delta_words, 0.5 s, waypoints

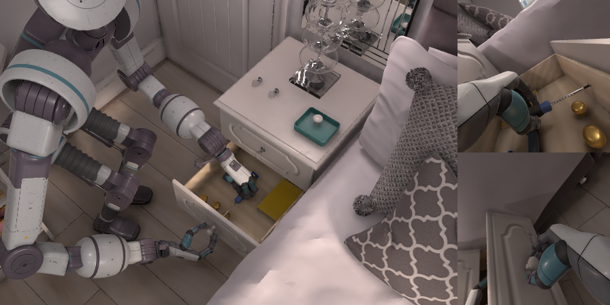R -123 1658 776, 66 0 75, 57 65 -50, 36, tips 22 29 153, 34 86 154, 9 86 154. L 16 1644 940, 20 97 -16, -77 26 59, 25, tips 21 -34 153, 33 -77 154, 9 -80 154. Base. Camera 2018, -2 82 57, 100 3 0

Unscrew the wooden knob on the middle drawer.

R right 0 tipnear 4 tipright 5 close 12t500506500i500492500m500495500 L left 1 up 1 near 2 tipaway 0 close 15t506461485i498517494m499518492 B500500500
